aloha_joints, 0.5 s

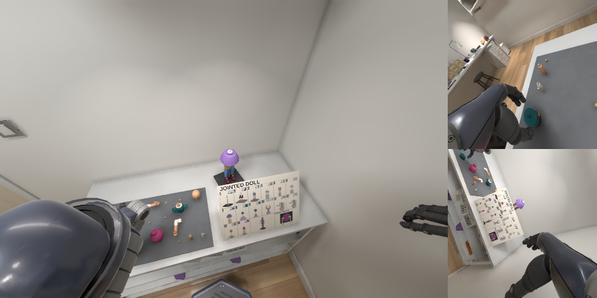R joints 91 65 -45 114 98 -101 -49, 358 -363 495, 30 -17 -94, 51 86 0, 96, tips 15 -12 123, 21 106 124, 4 106 125, -13 107 122, -28 104 102. L joints 106 57 -130 81 45 -88 167, 130 485 68, 0 0 -100, 96 -27 0, 52, tips 15 -13 124, 23 -80 125, 6 -80 125, -10 -40 66, -21 -39 59. Torso joints 722. Base. Camera 109 30 849, 69 27 -68, 36 -93 0
[1.858, 1.002, -2.272, 1.419, 0.792, -1.530, 2.917, 0.54, 0.015, -0.013, 0.124, 0.023, -0.080, 0.125, 0.006, -0.080, 0.125, -0.010, -0.040, 0.066, -0.021, -0.039, 0.059, 1.586, 1.141, -0.782, 1.982, 1.703, -1.756, -0.859, 1.00, 0.015, -0.012, 0.123, 0.021, 0.106, 0.124, 0.004, 0.106, 0.125, -0.013, 0.107, 0.122, -0.028, 0.104, 0.102, 0.722, 0.000, 0.000, 0.000]

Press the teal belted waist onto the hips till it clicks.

[1.845, 0.968, -2.278, 1.363, 0.776, -1.500, 2.910, 0.54, 0.015, -0.013, 0.124, 0.023, -0.080, 0.125, 0.006, -0.080, 0.125, -0.010, -0.040, 0.066, -0.021, -0.039, 0.059, 1.586, 1.141, -0.782, 1.982, 1.703, -1.756, -0.859, 1.00, 0.015, -0.012, 0.123, 0.021, 0.106, 0.124, 0.004, 0.106, 0.125, -0.013, 0.107, 0.122, -0.028, 0.104, 0.102, 0.722, 0.000, 0.000, 0.000]
